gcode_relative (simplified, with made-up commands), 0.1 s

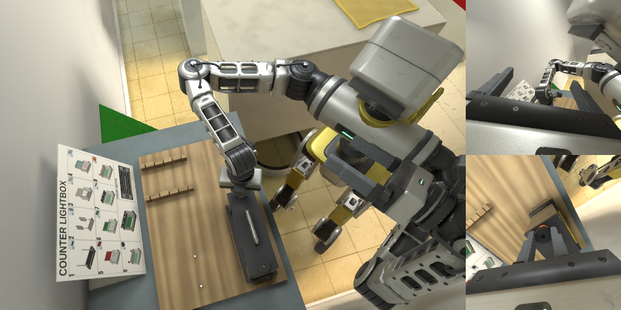R 362 -161 1041, 0 0 -100, -63 78 0, 28. L 298 18 1430, 0 -100 -6, -84 3 -53, 110. Base. Camera 576 43 1845, -31 -34 -89, -69 72 -3

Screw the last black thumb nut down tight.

T1 G91 G1 X0.0 Y0.0 Z0.0 A0.0 B0.0 C-11.9 S1.2
